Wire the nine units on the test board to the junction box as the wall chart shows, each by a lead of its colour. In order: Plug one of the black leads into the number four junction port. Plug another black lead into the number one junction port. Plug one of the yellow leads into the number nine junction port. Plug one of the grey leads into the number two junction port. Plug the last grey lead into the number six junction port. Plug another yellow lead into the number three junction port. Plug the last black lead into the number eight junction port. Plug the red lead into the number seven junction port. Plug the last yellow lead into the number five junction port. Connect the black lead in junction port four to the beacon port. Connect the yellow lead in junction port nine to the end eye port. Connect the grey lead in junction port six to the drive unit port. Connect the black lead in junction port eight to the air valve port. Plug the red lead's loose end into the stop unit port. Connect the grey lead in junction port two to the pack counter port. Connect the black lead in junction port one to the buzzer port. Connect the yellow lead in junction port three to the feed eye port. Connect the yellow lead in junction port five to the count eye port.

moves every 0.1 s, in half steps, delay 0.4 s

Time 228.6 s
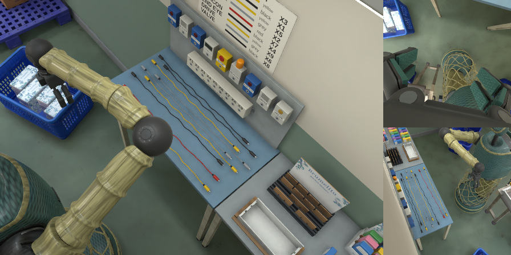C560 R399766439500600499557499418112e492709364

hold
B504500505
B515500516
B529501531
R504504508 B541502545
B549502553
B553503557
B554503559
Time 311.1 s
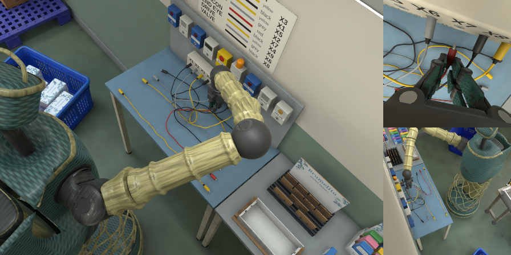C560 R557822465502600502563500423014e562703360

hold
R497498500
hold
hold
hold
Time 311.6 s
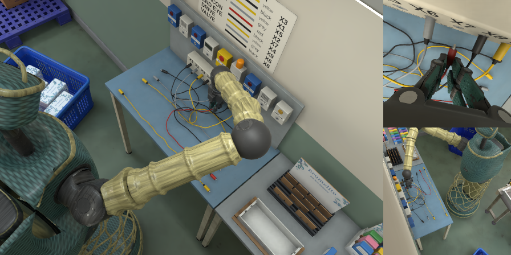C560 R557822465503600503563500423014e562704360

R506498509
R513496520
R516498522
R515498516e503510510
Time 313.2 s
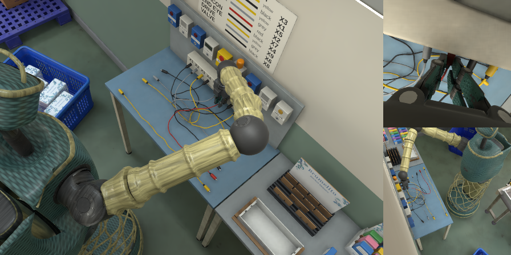C560 R563822472502600502563500423014e562707365

hold
R497498500500500500513
R499498502
hold
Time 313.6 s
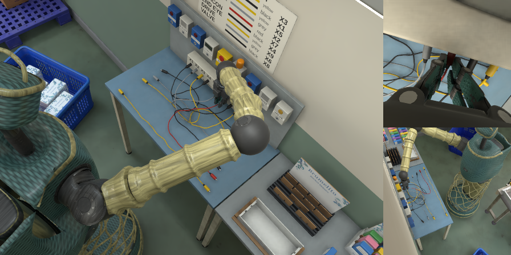C560 R563822472503600503563500423014e562706365

hold
R492490494
R484478485
R474462471e499478464
R471454451500502500509e501474446
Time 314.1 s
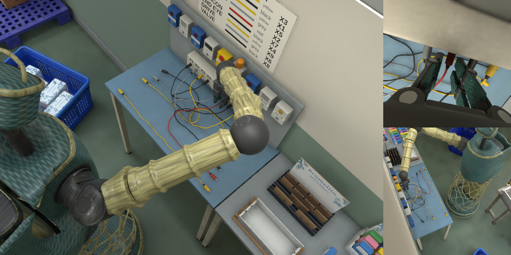C560 R563822472503600503563500423027e562706365

R484464424500514500500e503474425
R498482402499530502500e506478408
R497496380499548502500e503480395
R485500369499562502500e498480389
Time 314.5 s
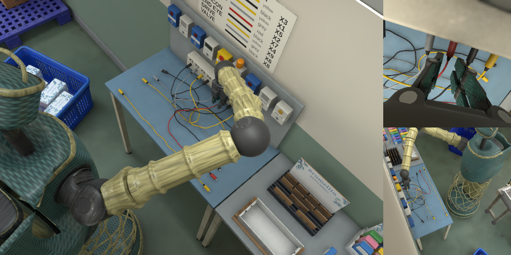C560 R560817468503600503563500423027e562703360

R469502367499572502500e491478388
R455502369499580502500e484478394
R451504371498584503500e483482392
R451506371498586503500e480490393
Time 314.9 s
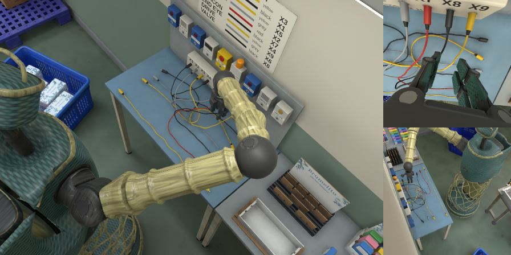C560 R558813447503600503545501411036e562697340

R454514374499580502500e479500394
R458524379499574502500e479510397
R466548385498568503500e485522409
R477572393498558503500e493534425
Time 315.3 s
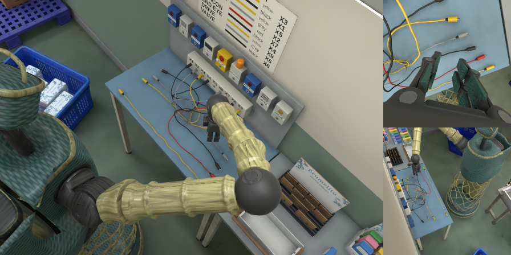C560 R549813419503600501487502401036e559693315

R492584420497538500500e505538456
R504584448497518500500e515540486
R507566470497506500500e516534502
R505540486e512520504
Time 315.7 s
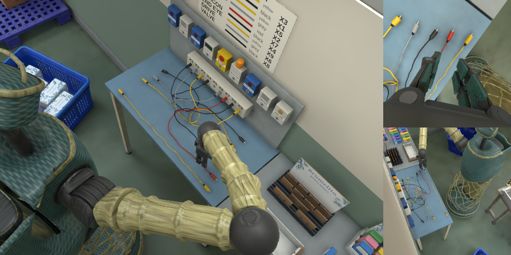C560 R540819392501600501436501423036e555696292

R503518492e506510505
R501504498
hold
hold
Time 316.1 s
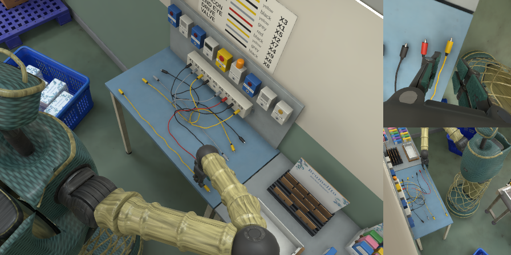C560 R540836379500600500423500436036e557705285

hold
hold
hold
R499500502
hold
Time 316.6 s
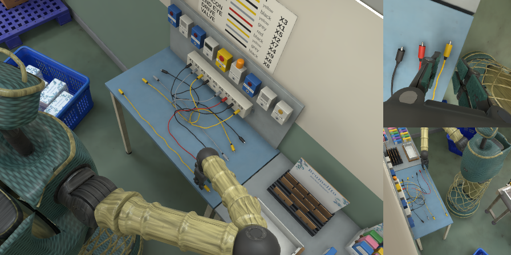C560 R541839378500600500423500436036e558706286

hold
R500510503500500500488
R502522504
R504536505
R504546505e520534517
R502540501e516532512
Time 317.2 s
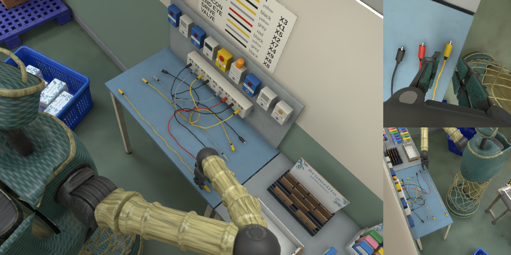C560 R540839378500600500423500436036e558706286

R500526500e510520507
R499510502
hold
hold
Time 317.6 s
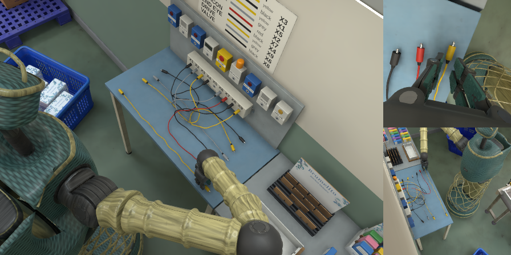C560 R541846379500600499423500436024e562711290

hold
R498500499500500500476
hold
hold
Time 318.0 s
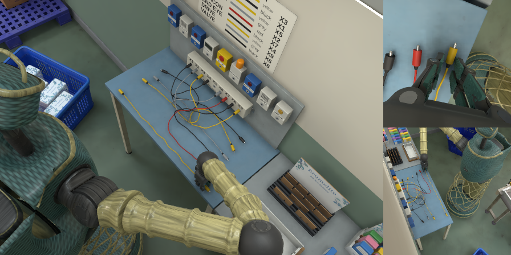C560 R541850379500600499423500436024e563714291

R499500502
hold
hold
R500488500
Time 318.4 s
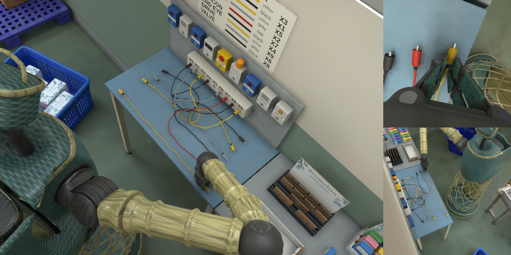C560 R541850379500600499423500436013e563714291

R502472501
R510450510e484470488
R522432524498496499500e483466492
R545426543498474499500e486462505
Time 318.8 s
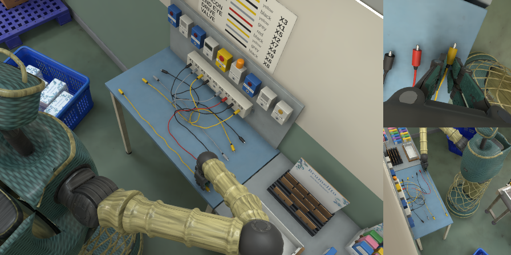C560 R541850379500600499423500436013e563714291

R565428561498448499500e493464520
R570432567498430499500e499476529
R560438567498420499500e503484532
R543446572501418498500e507488540
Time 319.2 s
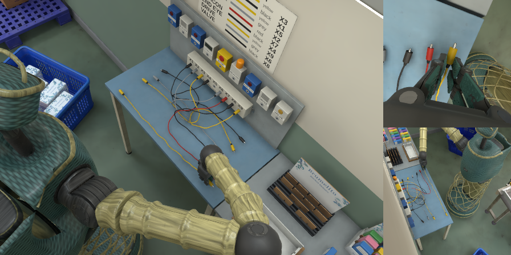C560 R545838383501600500426500433013e560708288

R529454581501418498500e509488554
R513466590500416497500e512488571
R497476598500416497500e512488581
R477484608501418498500e510488597
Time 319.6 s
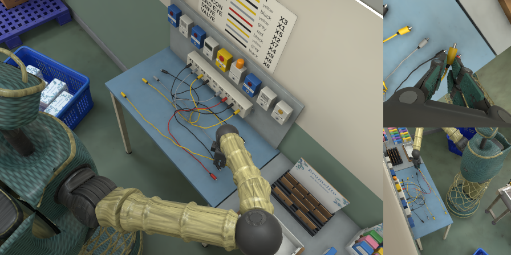C560 R560823398502600500471500404013e559702295

R461492616501426498500e508490610
R453498620501448498500e500488620
R450500620503474500500e492486624
R449498622503490500500e485488624
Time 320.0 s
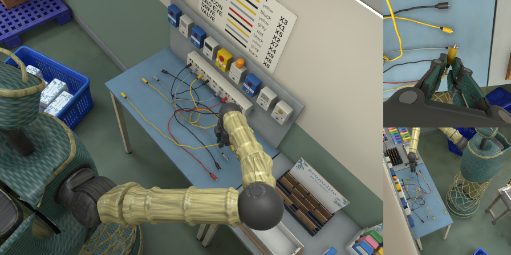C560 R562816418503600501534500406013e562699310

R449500622e480494624
R452504621e476500622
R459508619e474508615
R475520604
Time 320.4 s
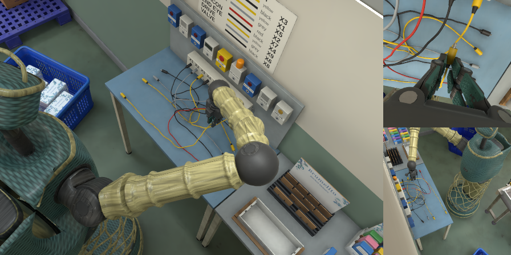C560 R552816445503600502563499422013e562696338

R491528583
R502526554
R506518529
R506508512
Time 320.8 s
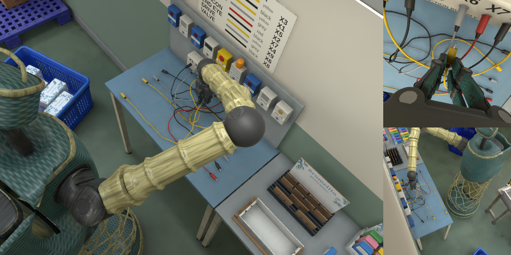C560 R542817471503600501564499423013e556696366

hold
hold
hold
hold
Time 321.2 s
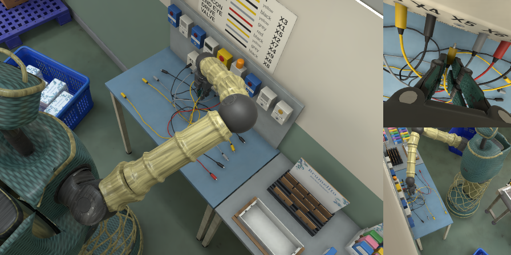C560 R542822482503600502564500423013e554700379

hold
hold
R500500500
hold
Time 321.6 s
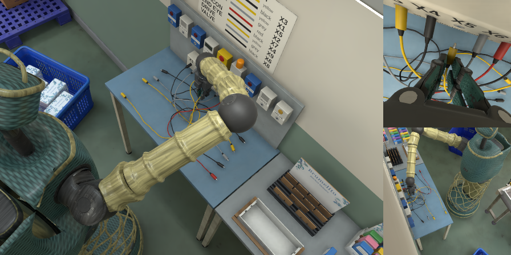C560 R543822482503600503563500423013e554700380

hold
R506500509e506510502
R512498517
R516498519
R515498516
R513498512
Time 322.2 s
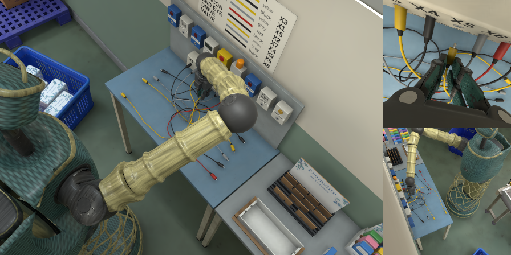C560 R543822482503600502563500423013e554700380

R510500510
R512500511
R516500512
R516500512
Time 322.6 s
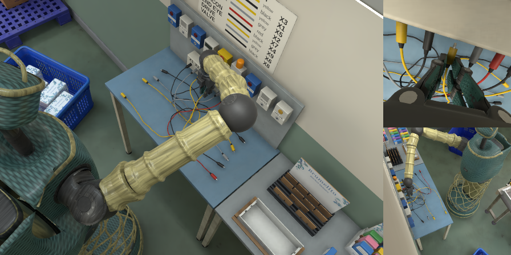C560 R547822486503600502563500423013e554703381

R516500512
hold
hold
R503500502
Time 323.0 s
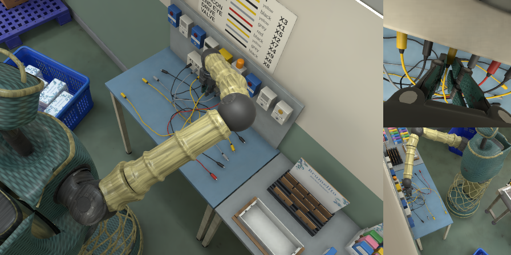C560 R548822488503600502564500423013e554704383

R498500496
hold
hold
R498498499500500500514
R502498501
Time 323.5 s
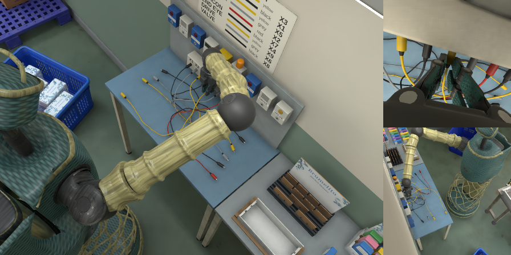C560 R549822488503600502563500423013e554704383

Re504508498
R498498499
R492490494
R485478486
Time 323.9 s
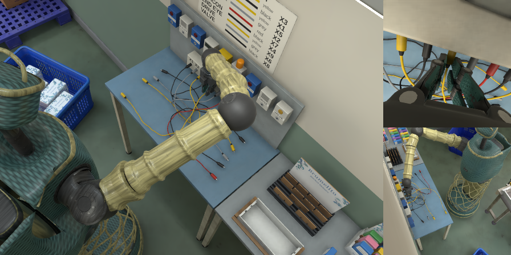C560 R549822488503600503564500423014e554704383

R474464471500502500500
R470456453500508500509
R487466428502524501500e506460432
R512482407503544502500e514468414
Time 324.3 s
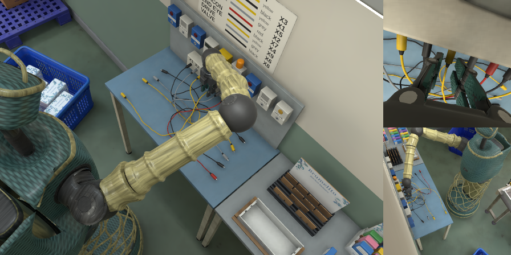C560 R549821488503600503564500423028e554704382

R540496393505564504500e514470404
R558502391506578502500e510472403
R568504401506584502500e506478412
R577508413506586502500e502482427
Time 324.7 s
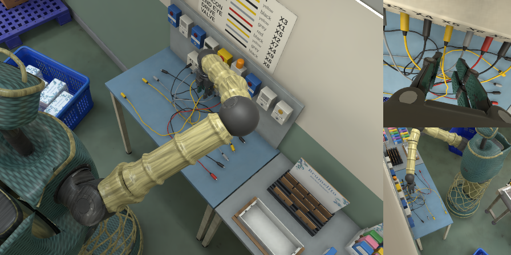C560 R544813477504600503556501417037e554695372

R586518422504586501500e503490442
R590532430504584501500e504498458
R579554447504574501500e507510488
R567572467504560501500
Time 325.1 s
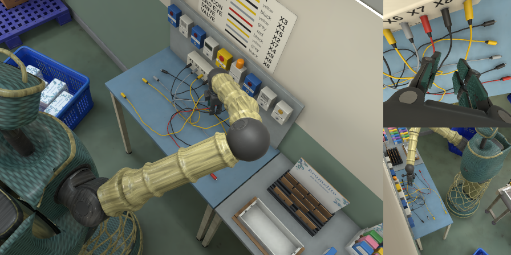C560 R555813454504600506504506400037e556689350

R554580488503540500500
R543580502501522498500e518540543
R528560509500510500500
R516536509
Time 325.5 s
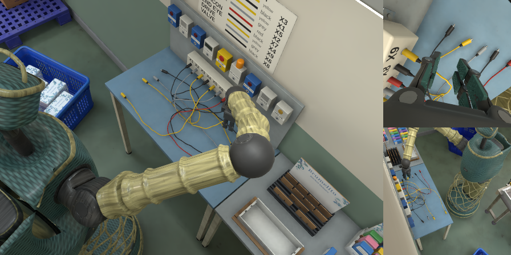C560 R574821439507600507445510417037e558689341

R505514506
hold
hold
hold
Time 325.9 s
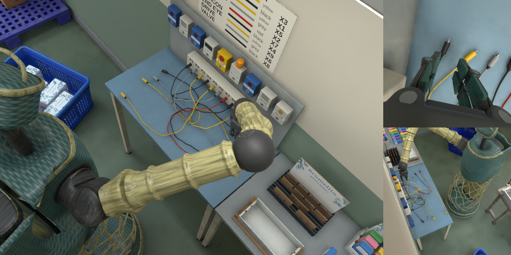C560 R584837438507600507428510431037e561697348

hold
hold
hold
R498498503
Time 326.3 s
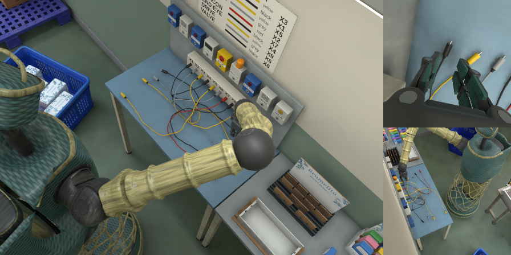C560 R585839439508599507428510431037e562698350

hold
hold
hold
R500508503500498500488
